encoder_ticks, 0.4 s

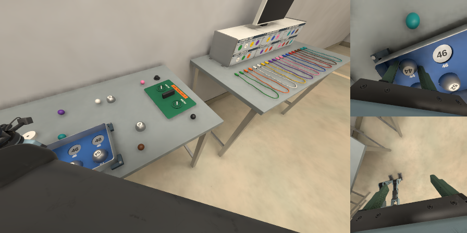R joints 14 121 35 104 -56 99 -150, 409 -403 1150, 0 0 -100, 0 -100 0, 110. L joints 101 120 -95 129 84 -69 20, 221 533 841, 0 0 -100, 16 -99 0, 51. Torso joints 391. Base. Camera 194 18 1288, 61 16 -78, 25 -97 0
2207,3420,2448,3229,1406,3173,338,110,3192,3408,972,3519,3004,1260,2275,51,391,0,0,2048

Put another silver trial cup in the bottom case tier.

2207,3420,2448,3228,1406,3173,338,110,3195,3422,1064,3541,3062,1186,2279,51,391,0,0,2048
